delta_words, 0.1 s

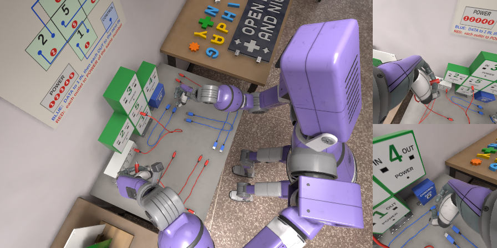R -58 950 477, -58 77 -26, -19 19 96, 12, tips 17 28 106, 17 66 108, 7 44 74, -10 40 66. L -152 678 117, 3 80 60, 98 -13 13, 2, tips 17 -34 106, 19 -57 108, 7 -45 64, -10 -42 57. Base. Camera 1094, -1 93 36, 100 1 0

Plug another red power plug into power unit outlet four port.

R left 1 near 2 tipright 1 open 1t500499500i500500500m500500499r500500500 L left 3 up 39 near 12 tipaway 1 ccw 3 tipright 1 close 2t500496498i500506497m500501500r500500500
